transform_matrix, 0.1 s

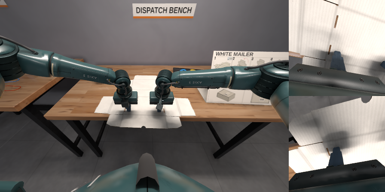R 477 -73 796, 12 -1 -99, 0 100 -1, 0. L 476 96 796, 13 -1 -99, 1 -100 2, 0. Base. Head 1 40. Camera 113 1 1199, 77 2 -64, 2 -100 0
right matrix: -0.993 0.000 0.118 0.477 -0.001 1.000 -0.009 -0.073 -0.118 -0.010 -0.993 0.796; gripper: 0.000
left matrix: 0.991 0.012 0.133 0.476 0.014 -1.000 -0.014 0.096 0.133 0.016 -0.991 0.796; gripper: 0.000
base: 0.000 0.000 0.000
head: 0.022 0.700

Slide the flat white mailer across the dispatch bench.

right matrix: -0.997 -0.004 0.078 0.462 -0.006 1.000 -0.022 -0.073 -0.077 -0.022 -0.997 0.782
left matrix: 0.995 0.011 0.095 0.462 0.012 -1.000 -0.009 0.098 0.095 0.010 -0.995 0.784
head: 0.020 0.699
